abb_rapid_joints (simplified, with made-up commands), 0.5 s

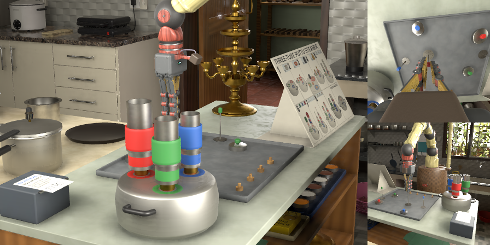R joints -10 36 25 66 0 53 9, 728 123 144, -1 -1 -100, 1 -100 1, 10. Torso joints 307. Base. Camera -153 1505 571, 50 -82 -26, -85 -52 -1
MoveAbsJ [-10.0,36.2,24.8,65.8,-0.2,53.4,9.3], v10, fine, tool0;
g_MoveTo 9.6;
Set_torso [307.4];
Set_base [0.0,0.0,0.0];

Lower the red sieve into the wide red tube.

MoveAbsJ [-14.3,30.8,21.8,66.8,-0.2,60.9,13.6], v300, fine, tool0;
g_MoveTo 7.1;
